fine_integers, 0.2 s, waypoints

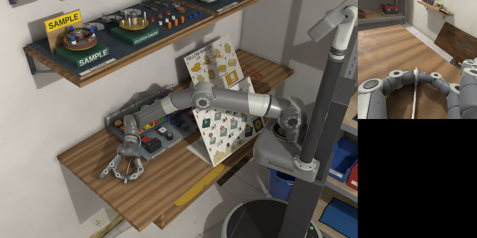R 643 473 877, -34 80 -50, 86 48 18, 4, tips 0 -17 159, 30 106 172, 0 10 161, -30 113 167. Base. Camera -122 1311 2116, 39 -68 -63, -87 -49 -1
64305,47320,87665,-10108,-19551,-8069,369,0,-1672,15892,3034,10566,17176,0,1027,16096,-3034,11269,16658,0,0,0

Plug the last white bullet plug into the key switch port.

64364,47248,89045,-10078,-19550,-8102,0,0,-272,14993,3034,10827,16968,0,-1173,14596,-3034,10469,17158,-5,0,0
